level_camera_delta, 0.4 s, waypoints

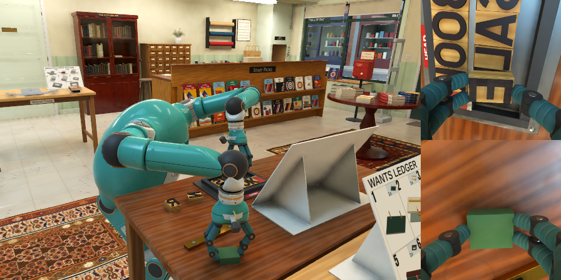R 55 504 662, 0 100 0, -99 0 -16, 45, tips 0 -31 145, 12 31 146, -12 31 146. L 119 461 1119, 10 98 -15, -59 18 79, 45, tips 0 31 145, 12 -31 146, -12 -31 146. Base. Camera 529, 1 30 95, 100 -2 0

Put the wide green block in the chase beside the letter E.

R502455514500500500485t500517495i500488497m500488497 L504506502500504499486t500484495i500514497m500514497 B500499500
